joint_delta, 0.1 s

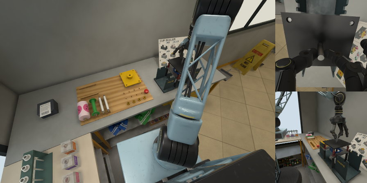R joints 33 36 -7 87 6 56 -47, 649 -457 275, 3 0 -100, 100 8 3, 9, tips 0 -18 175, 30 95 176, 0 14 178, -30 95 177. Torso joints 545. Base. Head -19 53. Camera 11 178 888, 57 -20 -80, -33 -94 0

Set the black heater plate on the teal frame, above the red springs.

R500501500501500497500491t500523489i500500500m500465481r500500500
